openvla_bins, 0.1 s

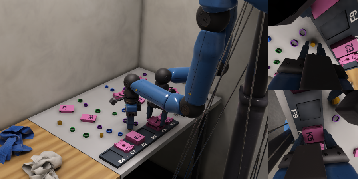R 102 145 1718, -13 92 37, -78 -32 53, 68. L -20 163 1709, -5 89 46, 11 46 -88, 31. Base. Camera 966, 5 -89 -46

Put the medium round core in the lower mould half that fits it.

128 130 129 128 128 128 178 128 130 129 128 128 128 24 128 128 128
